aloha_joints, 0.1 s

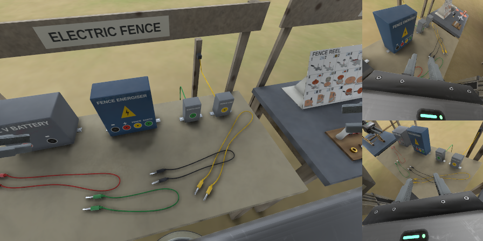R joints 104 125 -72 135 -58 46 -99, 266 -439 402, 55 65 -52, 75 -66 -4, 54. L joints 24 82 -16 127 -44 24 -99, 436 303 325, 33 -81 -49, -90 -43 10, 30. Torso joints 838. Base. Camera 124 -19 679, 62 -16 -77, -25 -97 0
[0.415, 1.427, -0.284, 2.211, -0.764, 0.411, -1.736, 0.27, 1.823, 2.189, -1.250, 2.361, -1.008, 0.798, -1.726, 0.49, 0.838, 0.000, 0.000, 0.000]

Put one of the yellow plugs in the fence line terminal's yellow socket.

[0.267, 1.573, -0.296, 2.187, -0.598, 0.326, -1.764, 0.27, 1.800, 2.110, -1.396, 2.359, -0.973, 0.781, -1.873, 0.28, 0.838, 0.000, 0.000, 0.000]
